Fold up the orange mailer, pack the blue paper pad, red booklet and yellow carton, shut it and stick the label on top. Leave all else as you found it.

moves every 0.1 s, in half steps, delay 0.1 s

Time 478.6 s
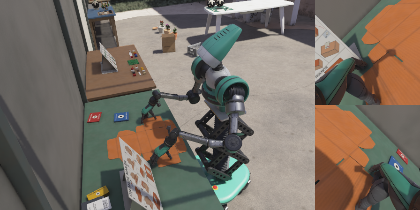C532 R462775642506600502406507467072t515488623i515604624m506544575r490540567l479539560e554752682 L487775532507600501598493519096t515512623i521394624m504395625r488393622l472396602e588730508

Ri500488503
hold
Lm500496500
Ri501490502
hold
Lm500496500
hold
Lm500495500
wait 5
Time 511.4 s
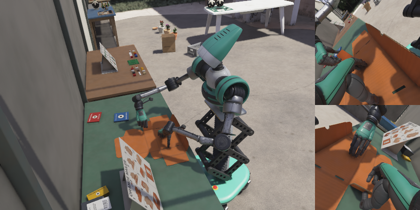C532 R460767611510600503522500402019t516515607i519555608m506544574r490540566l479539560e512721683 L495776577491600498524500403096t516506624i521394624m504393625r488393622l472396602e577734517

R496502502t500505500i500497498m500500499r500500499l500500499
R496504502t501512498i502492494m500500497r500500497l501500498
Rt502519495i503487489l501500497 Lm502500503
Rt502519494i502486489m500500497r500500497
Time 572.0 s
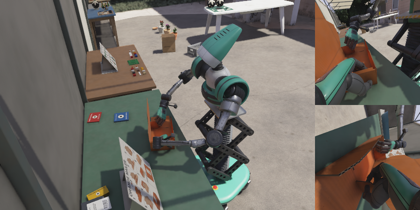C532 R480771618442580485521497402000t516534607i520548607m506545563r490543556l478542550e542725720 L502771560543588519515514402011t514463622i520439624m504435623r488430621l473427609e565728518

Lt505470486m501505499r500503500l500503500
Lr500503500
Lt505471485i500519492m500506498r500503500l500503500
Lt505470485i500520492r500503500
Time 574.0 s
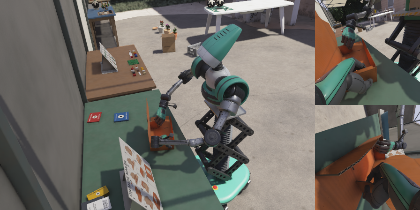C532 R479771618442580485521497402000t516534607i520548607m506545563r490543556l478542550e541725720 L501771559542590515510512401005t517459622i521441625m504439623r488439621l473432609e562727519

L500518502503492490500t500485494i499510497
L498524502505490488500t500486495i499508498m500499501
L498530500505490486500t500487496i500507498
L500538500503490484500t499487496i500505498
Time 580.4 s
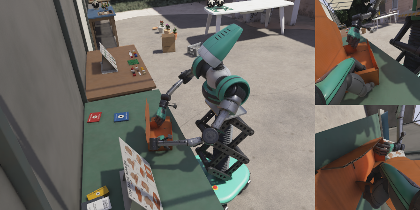C532 R479771618441580485521497402000t516534607i520548607m506545563r490543556l478542550e541725720 L497772559540590519514515402007t518471624i521450624m505448624r487447621l473433609e559727522

R494504498
L498504502i500503499r501503499
hold
Rt502513491i505482483 L500506500t500483495i499505498m500502499
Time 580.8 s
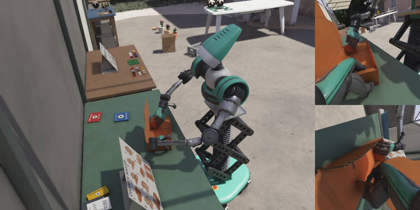C532 R478771618442580485521497402000t516534607i520548607m506545563r490543556l478542550e541725720 L496772559540590519513515402007t517470624i521449624m505447624r487447622l472433609e559727522

R502504498t502511492i504484485 Lt502477492i499508497m500503498r501504498
R504504500t502509493i504484486 Lt502476492
Ri504485486 Li500508497
Rt501508494i503486487 L502512500m500503499
Rt501507494 L506524500r500503499
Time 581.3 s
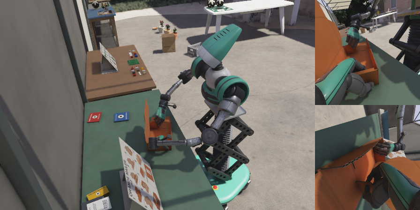C532 R479771618441580485521497402000t516534607i520548607m506545563r490543556l478542550e541725720 L496772559540590519513515402005t517469624i521450624m505448624r488447622l472433609e559727522

Ri503486488 L510538501
L512550501502496494500t501476492
Rt501506495i503487488 L514556501
R498502498 L498500498500500498500
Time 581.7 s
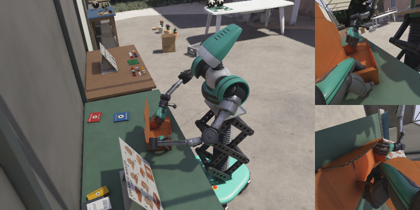C532 R479771618441580485521497402000t516534607i520548607m506545563r490543556l478542550e541725720 L496773559538591519512515402005t518469624i521450624m505448624r488447622l472433609e559727522

L496502498500500498500
hold
L500504502504496496500
hold
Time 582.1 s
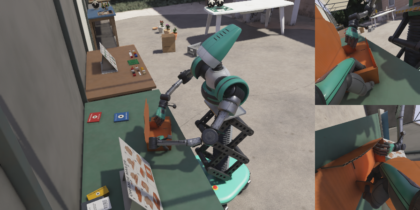C532 R478771618442580485521497402000t516534607i520548607m506545563r490543556l478542550e541725720 L495773559536592517510515402005t518468624i521449624m504447624r487446622l472433609e559727522

L500504500
Rt502511493i504484485l500500501 Lt501470487i498513494m500506497r501505498l500501500
R498506500t502515490i505481482 L500506500t502463482i498516492m500508496r501506497
R498510500500498500500i505481481 L506506504502494498500i499517491
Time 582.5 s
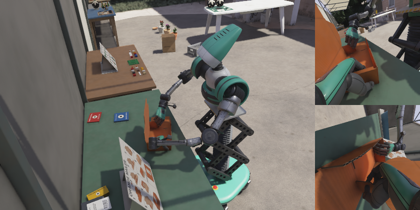C532 R478771618442580485521497402000t516534607i520548607m506545563r490543556l478542551e541725720 L495773559537591518510515402005t518468624i519449624m504448624r488447622l472433609e559727522

R502510504500492500500 L519506511502488498500t503461481i500519491m501509495l501502500
R507510508500488500500 L531506516502484498500
R509510509502486500500 L539506519502482498500i498518491
R511510509502484498500 L542504521502482498500l500501500
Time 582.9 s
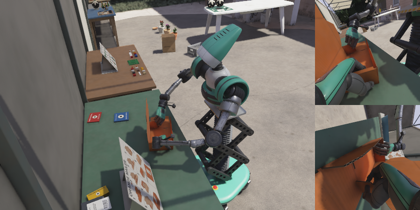C532 R479771619442579481527497404000t516534607i520548607m506545563r490543556l478542551e540723721 L499773561536591520517515403004t518468624i521450625m505448624r488447622l472435609e564729520

R511510507500484498500 L544504521502484498500
R511508507500486498500 L542504521502484498500
R511508509500486500500 L542504521502482498500
R513510507500484500500 L542502523502482498500
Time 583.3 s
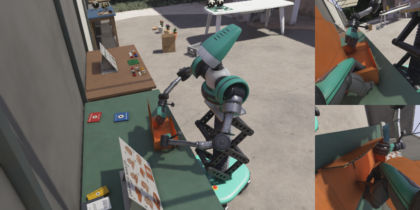C532 R480771620445580475537497407000t516534607i520548607m506545563r490543556l478542551e539719723 L507773565533591523527514405004t518468624i521450625m505448624r488447622l471435609e575732515

R513510507502484500500 L542502523502484498500
R510508505502488498500 L533502520504486498500
R506508504 L519502511
L506502506502496498500
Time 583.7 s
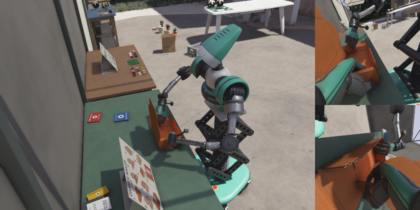C532 R482771621447580470545497411000t516534607i520548607m506545563r490543556l478542551e539718724 L515773568531591527536515408004t518468624i521450625m505448624r488447622l472435609e586733512

R502508500500498500500 L502502502
hold
hold
L498506500505498490500t504463482i498517491m499508496l500501500
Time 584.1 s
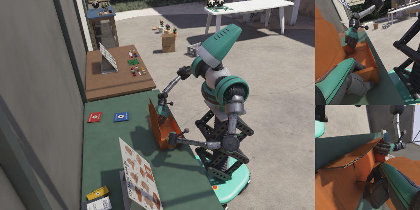C532 R482771621447579470546497411000t516534607i520548607m506545563r490543556l478542551e539718724 L515773569531591527537515408004t518468624i521450625m505448624r488447622l472435609e587733512

L498510498507498481500t503467485i498515492m499507496r500505498
L498514498508498475500t503469487i498514493m500506497r500504498
L496518500508498471500t503470488i499513494
R500510500 L498522500506498474500t501472489i497511495m501505498l501501500
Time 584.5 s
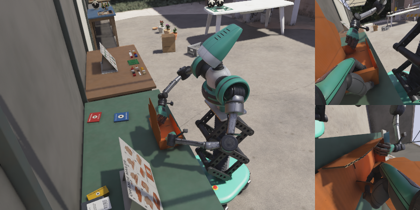C532 R483771621447579470546497411000t516534607i520548607m506545563r490543556l478542551e539718724 L515772569536589529537515408004t517469625i525451624m504449624r487447622l472436609e584733513

Lt501472489i494508496m500504498r501503499
hold
Lt502473490i498509496
L498522498506498474500
L496526498506498470500t502474490
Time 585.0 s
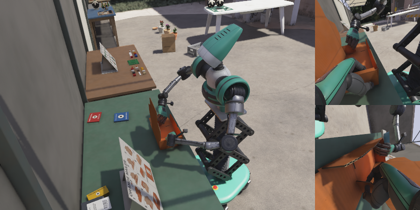C532 R483771621447579470546497411000t516534607i520548607m506545563r490543556l478542551e539718724 L515772569536589529537515408005t516469625i521450624m504449624r487447622l472437609e584733513

L496532498506498468500
L498536500508500465500
L498540500507500461500
R492504499 L492504499500500498500
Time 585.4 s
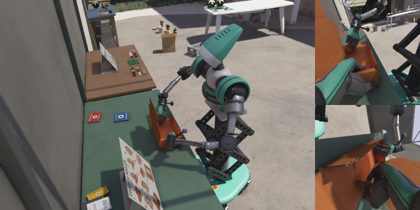C532 R483771621447579470546497411000t516534607i520548607m506545563r490543556l478542551e539718724 L515772569537588530536516408005t515470625i521451624m504449624r488448622l472437609e583733514

hold
Lt502474491
hold
hold
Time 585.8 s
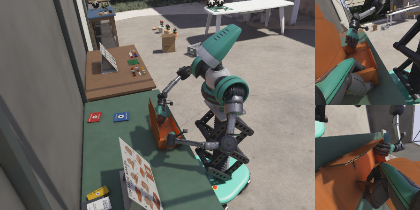C532 R482771621447580470546497411000t516534607i520548607m506545563r490543556l478542551e539718724 L513772568534590528535515408005t516469625i521450624m504449624r488447622l473437609e584733513

R498500500t502509495i503488491 L496506500505500486500t503470488i499511494r501504498
R496490500500500500500t500501499i500499499 L494510500505500480500t505461481i499516491m501507496r501505498l500501500
R496460498t500499500i500501500 L496514500504500476500t505460480i499517491m501508496
R500432496498502498500t500498500 L500520500506500474500t505458479i499519491m501509495
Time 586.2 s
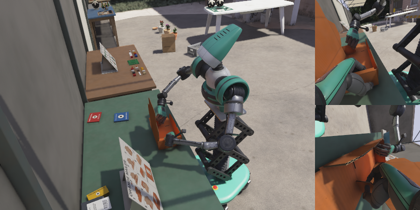C532 R482770621447580470546497411000t516534607i520548607m506545563r490543556l478542551e539717724 L513771568537588529535515408005t515469625i520450624m504449624r488448622l473437609e582733514

R521422486495510486500t500497499i500502500 L504524502504500476500t505459480l500501500
R542430473492518474500t500497500i500503501 Lm500510495
R557452460486524465500t500493500i498513501m500498503r500499502l501498502
R561472452477526462500t500490499i497517500m500498507r500498506l500499503 L506524496504500476500
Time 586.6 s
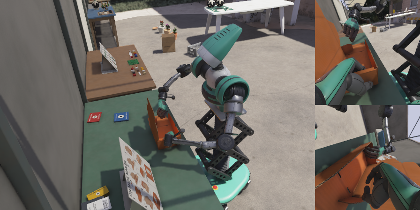C532 R487756619453583471539490408002t516531607i520550607m506545563r490543556l478542551e538713727 L513771569539587529535515408004t515468625i520450625m504448624r488447622l472438609e580733515

R557486450469526460500t499486501i497520500m500498508r500499504l501498506
R551490448465526462500t498485508i498518500m500500506r500499503 L504522496
R548494446463526464500t499490506m500501505r500500502l500500503
R546496447464526466500t500496501l500500502
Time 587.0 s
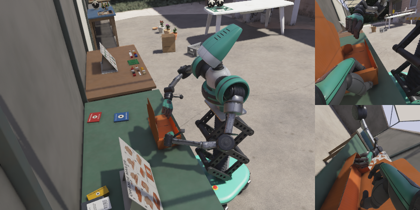C532 R501751608471587461514463408026t515516609i517572608m506543571r490541561l479539556e541717726 L513771569539587529534515407004t514467624i520449625m503448625r488447622l472438609e580733515

R544500447462526467500t501501496r500500502
R546506447464526470500t501503495r500500502
R549520450475530480500t501503496r500500502l501500501
R545532459487532489500r500500502
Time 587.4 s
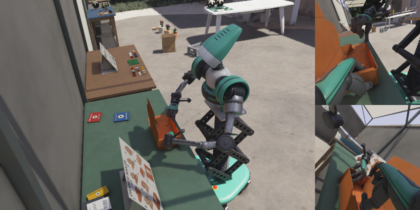C532 R512750596481579442486439422032t515514609i516578608m506544574r490541563l478539558e553730721 L513771569539587529534515407004t514467624i520449625m503448625r488447622l472438609e580733515

R528544470496532496500
R509550479500528500500l500500501
R493542486502520500500r500499501
R483528491502510500500
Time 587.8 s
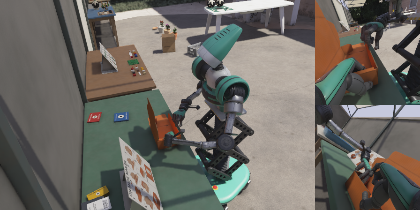C532 R519758589471576442466435432030t516516607i516578608m506544574r490541565l479539559e581745706 L513771569539587529534515407004t514467624i520449625m503448625r488447622l472438609e580733515

R484512495
R490504497
hold
hold
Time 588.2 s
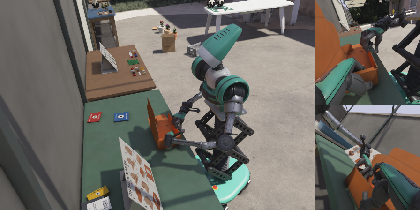C532 R516761589469576444463436433030t516516607i516578608m506544574r490540566l479539560e584746703 L513771569539587529534515407004t514467624i520449625m503448625r488447622l472438609e580733515

hold
hold
R496500496
hold
R496500496
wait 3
R486502499
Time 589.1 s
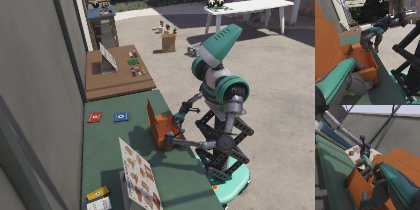C532 R516761588469576444463436433030t516516607i516578608m506544574r490540566l479539560e584746702 L513771569539587529534515407004t514467624i520449625m503448625r488447622l472438609e580733515

R476502500500498500500
R474502498
R478502496
R481502493
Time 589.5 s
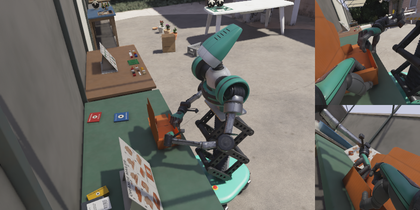C532 R513761588469576443464435433030t516516607i516578608m506544574r490540566l479539560e580747703 L513771569539587529534515407004t514467624i520449625m503448625r488447622l472438609e580733515

R481502493t499500500
R483502493t498500500
hold
Rt497501500
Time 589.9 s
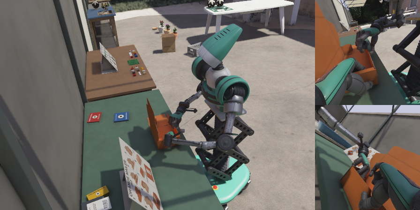C532 R511761588469576443464436433031t518515607i516578608m506544574r490540566l479539560e578747702 L512771569539587529535515407004t514467624i520449625m503448625r488447622l472438609e580733515

R492504497
Rt496502499
hold
Rt495502499 Lt505462482i499519491m502509496l501501500
L506526496504498474500t505466485i499517492
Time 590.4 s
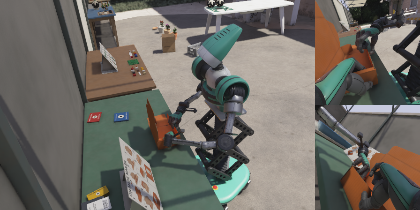C532 R511761588469577443464436433031t517515607i516578608m506544574r490540566l479539560e578747702 L512771569539587529535515408004t514467624i520449625m503448625r488447622l472438609e580733515

Rt496502499 L504526496506498470500t504468486i499516492m502508496r500505498
L502528496506498468500t504470487i498515493
L502530496506498466500t503471489i496514494m501507497
L502534496505498464500t503472489i496513495
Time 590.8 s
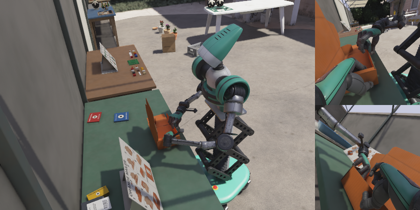C532 R511760588469576443464435433029t515517607i516578608m506544574r490540566l479539560e577747702 L512770569541586531536516408004t515468625i524450625m504448625r487447622l472439609e579734515

L500536496505498462500i497513494m500506497
Rt499500500 L500536496505498464500t504473489
Rt501499501 Lt503474490
Rt503499501
